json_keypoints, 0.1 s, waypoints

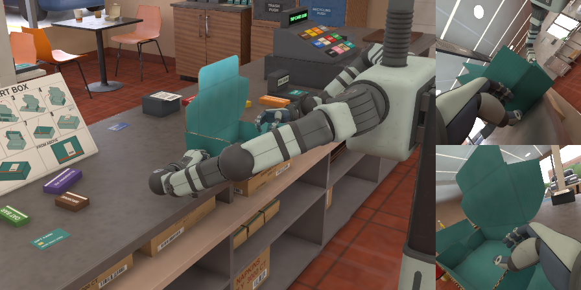R 494 -109 1021, -13 95 -30, 98 16 7, 28, tips 14 18 105, 18 59 105, 4 59 105, -10 56 102. L 511 216 989, 5 -77 -63, -4 63 -77, 27, tips 13 -20 104, 17 -59 105, 4 -59 106, -11 -59 102. Base. Camera -327 1323 1654, 53 -75 -39, -82 -58 -2
{"right": {"points": [509.9, -222.5, 1056.9, 470.7, -112.7, 1019.7, 518.2, -105.1, 1023.2], "thumb": [14.0, 18.0, 104.6], "index": [17.8, 58.6, 105.4], "middle": [3.7, 59.2, 105.0], "ring": [-9.8, 55.5, 101.9]}, "left": {"points": [504.7, 309.0, 1065.1, 509.9, 231.3, 970.9, 511.9, 201.6, 1007.0], "thumb": [12.6, -19.8, 104.1], "index": [17.5, -58.9, 105.2], "middle": [4.0, -59.5, 105.5], "ring": [-10.7, -59.4, 102.1]}, "base": [0.0, 0.0, 0.000]}

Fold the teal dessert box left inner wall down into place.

{"right": {"points": [511.3, -223.8, 1051.9, 485.8, -112.2, 1014.6, 505.4, -108.9, 1016.2], "thumb": [17.1, 55.2, 88.0], "index": [16.8, 37.5, 97.8], "middle": [3.7, 48.5, 101.4], "ring": [-10.9, 56.6, 102.4]}, "left": {"points": [505.8, 309.0, 1065.4, 510.6, 231.4, 971.1, 512.7, 202.0, 1006.8], "thumb": [12.8, -20.4, 104.2], "index": [17.4, -59.0, 105.2], "middle": [3.4, -59.2, 105.5], "ring": [-10.7, -58.7, 102.1]}, "base": [0.1, -0.5, 0.000]}
